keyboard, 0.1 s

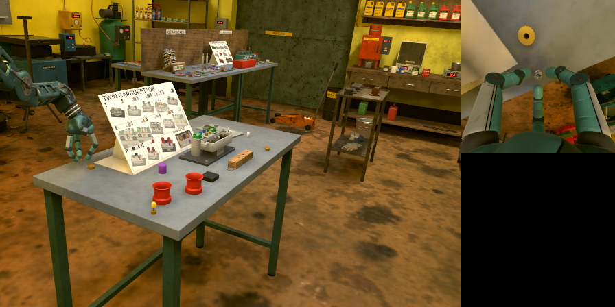R -517 515 1261, 0 100 0, -100 0 -7, 31, tips 0 -23 153, 21 12 153, -22 12 153. Base. Camera 545, 2 35 94, 100 -7 0

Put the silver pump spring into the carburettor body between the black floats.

> f3 x10 thumb 0 2 0 index -2 -1 0 middle 2 -1 0
